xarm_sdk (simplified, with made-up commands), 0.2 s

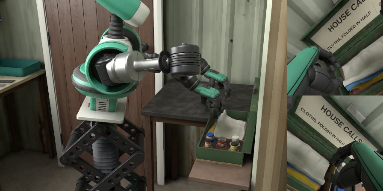R 447 -86 922, 19 -6 -98, 95 -25 20, 22, tips 15 29 124, 24 65 126, 7 65 126, -10 40 66, -21 39 59. L 511 88 923, 19 -6 -98, -89 40 -20, 21, tips 15 -29 124, 24 -65 125, 7 -65 125, -10 -40 66, -21 -39 60. Base. Camera 188 -1410 1487, -2 94 -34, 100 1 -3
right.set_servo_cartesian([447.4, -85.7, 921.7, 168.5, 0.7, 75.2])
right.set_gripper_position(191)
right.move_thumb(15.1, 28.5, 124.4)
right.move_index(23.8, 65.2, 125.6)
right.move_middle(6.5, 65.1, 125.6)
right.move_ring(-9.8, 40.3, 66.0)
right.move_little(-21.3, 38.7, 59.4)
left.set_servo_cartesian([511.4, 88.2, 923.5, -168.3, 1.1, -113.9])
left.set_gripper_position(187)
left.move_thumb(15.1, -28.7, 124.1)
left.move_index(23.7, -64.6, 124.8)
left.move_middle(6.6, -65.0, 125.0)
left.move_ring(-9.8, -40.5, 66.3)
left.move_little(-21.4, -38.8, 59.6)
base.move(0.0, 0.0, 0.0)

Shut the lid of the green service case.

right.set_servo_cartesian([444.6, -82.8, 936.3, 171.2, 0.5, 75.1])
right.move_thumb(15.5, 28.6, 124.2)
right.move_index(24.3, 65.6, 125.7)
right.move_middle(6.5, 65.3, 125.7)
right.move_ring(-9.9, 40.3, 66.1)
right.move_little(-20.8, 38.9, 59.2)
left.set_servo_cartesian([508.2, 90.8, 937.3, -171.0, 0.6, -114.0])
left.set_gripper_position(192)
left.move_thumb(14.6, -28.1, 124.5)
left.move_index(23.8, -64.7, 124.8)
left.move_middle(6.7, -65.4, 125.4)
left.move_ring(-9.8, -40.5, 66.4)
left.move_little(-20.8, -38.9, 59.3)
base.move(0.1, 0.0, 0.0)
